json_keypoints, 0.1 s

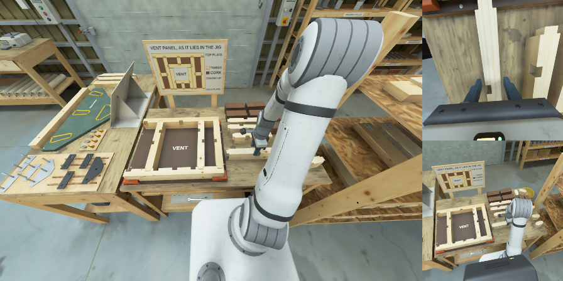R 428 -106 78, 0 0 -100, 100 0 0, 48. Base. Head -2 52. Camera -2 147 718, 62 -2 -79, -4 -100 0
{"arm": {"points": [428.5, -105.3, 197.9, 394.3, -105.4, 77.9, 462.5, -105.6, 77.9]}, "base": [0.0, 0.0, 0.000], "head": [-0.037, 0.907]}

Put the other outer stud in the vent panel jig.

{"arm": {"points": [428.5, -105.3, 180.7, 394.4, -105.4, 60.7, 462.7, -105.5, 60.7]}, "base": [-0.1, 0.0, 0.000], "head": [-0.036, 0.905]}
